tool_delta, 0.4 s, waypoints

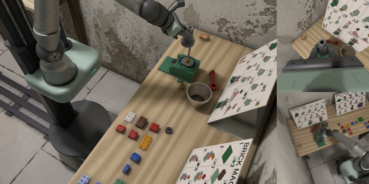R 179 728 804, 72 67 17, 23 0 -97, 31. Camera 1765, -2 82 58, 100 3 0

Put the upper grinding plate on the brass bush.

R496499525499501501469
